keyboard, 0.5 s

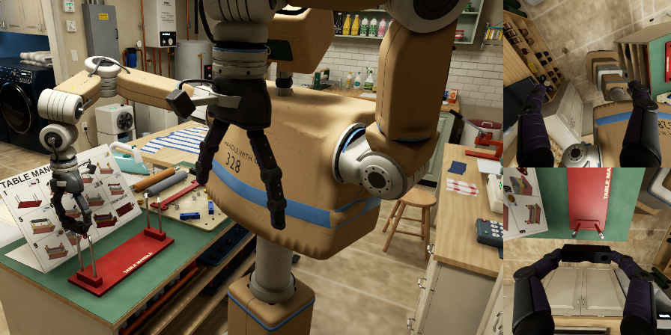R -443 505 816, 0 100 0, 88 0 -47, 70, tips 0 -44 146, 0 42 147. L -11 204 410, 0 100 0, -67 0 74, 126, tips 0 75 146, 0 -74 147. Base. Camera 725, 2 38 93, 100 -4 0

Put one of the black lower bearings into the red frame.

R> d9 f20 w13 k1 x15
